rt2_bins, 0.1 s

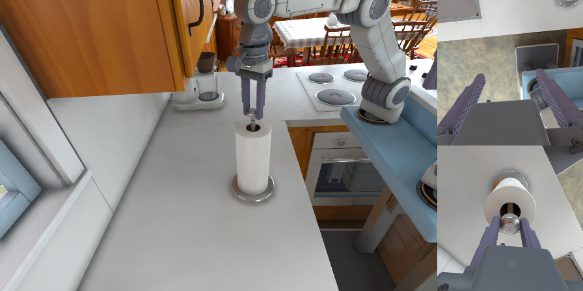R 725 21 286, 0 0 -100, -77 64 0, 30. L 520 317 467, 0 0 -100, 0 -100 0, 80. Camera 759 557 599, 10 -78 -61, -99 -5 -8

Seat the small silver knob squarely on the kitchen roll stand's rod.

0 128 128 128 128 128 128 254 128 128 128 128 128 128 0
